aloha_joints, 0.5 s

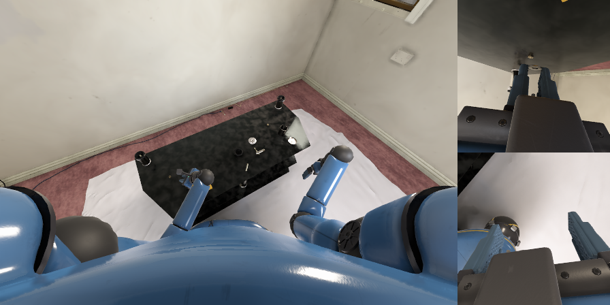R joints 35 9 101 0 -110 -35, 410 -450 570, 0 0 -100, 0 -100 0, 94. L joints -22 -9 100 -45 -92 -90, 415 250 520, 25 66 -71, -93 36 0, 17. Torso joints 407. Base. Head 0 58. Camera 99 0 1318, 52 0 -85, 0 -100 0
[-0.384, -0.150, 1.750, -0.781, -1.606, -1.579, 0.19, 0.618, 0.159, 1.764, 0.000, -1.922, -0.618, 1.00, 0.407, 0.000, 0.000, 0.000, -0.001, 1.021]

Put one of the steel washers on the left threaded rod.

[-0.028, -0.059, 1.709, -0.746, -1.391, -1.870, 0.13, 0.618, 0.159, 1.764, 0.000, -1.923, -0.618, 1.00, 0.407, 0.000, 0.000, 0.000, 0.001, 1.021]
